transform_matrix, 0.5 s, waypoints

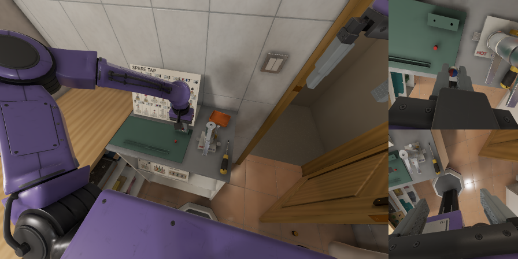R 374 -193 516, 0 0 -100, -10 -99 0, 94. L 461 158 156, 1 -1 -100, -1 -100 1, 18. Base. Head 14 54. Camera 121 19 655, 56 14 -81, 25 -97 0
right matrix: 0.995 -0.100 -0.003 0.374 -0.100 -0.995 0.004 -0.193 -0.004 -0.004 -1.000 0.516; gripper: 0.094
left matrix: 1.000 -0.007 0.006 0.461 -0.007 -1.000 -0.006 0.158 0.006 0.006 -1.000 0.156; gripper: 0.018
base: 0.000 0.000 0.000
head: 0.248 0.951

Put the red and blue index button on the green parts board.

right matrix: 0.995 -0.100 -0.003 0.374 -0.100 -0.995 0.004 -0.194 -0.003 -0.004 -1.000 0.516
left matrix: 1.000 -0.007 -0.004 0.425 -0.007 -1.000 0.000 0.247 -0.004 0.000 -1.000 0.045; gripper: 0.010
head: 0.246 0.950
